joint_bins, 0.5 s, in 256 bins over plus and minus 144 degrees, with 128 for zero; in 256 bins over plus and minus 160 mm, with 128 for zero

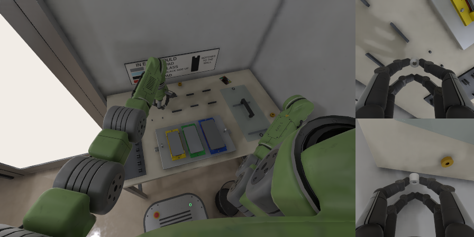R joints 56 5 24 80 143 86 84, 362 -702 62, 16 -59 -79, 96 26 -1, 13, tips 18 -15 146, 18 15 146, -18 6 144, -18 -5 144. L joints -26 52 13 22 147 105 128, 627 -67 53, 0 0 -100, -71 70 0, 13, tips 18 14 146, 18 -15 146, -18 -6 143, -18 5 143. Torso joints 736. Base. Head -15 58. Camera 101 -21 742, 51 -14 -85, -26 -97 0

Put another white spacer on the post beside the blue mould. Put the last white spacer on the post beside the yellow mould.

124 123 131 133 123 133 130 0 128 128 128 128 128 128 128 128 128 128 128 128 127 111 146 136 121 141 128 0 128 128 128 128 128 128 128 128 128 128 128 128 128 128 128 128 128 128
